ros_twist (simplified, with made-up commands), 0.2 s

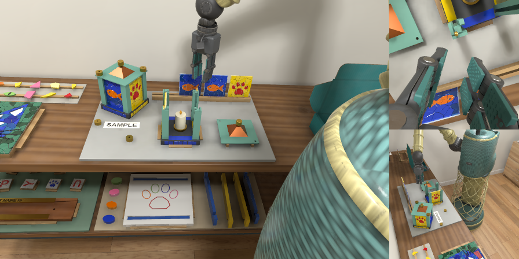R 691 -273 1054, 1 1 -100, 97 25 1, 30. Camera 102 356 1512, 53 -56 -64, -68 -73 7

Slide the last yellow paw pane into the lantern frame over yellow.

twist: {linear: {x: -0.021, y: -0.251, z: -0.032}, angular: {x: 0.04, y: 0.02, z: -1.20}}
gripper: {position: 0.030}
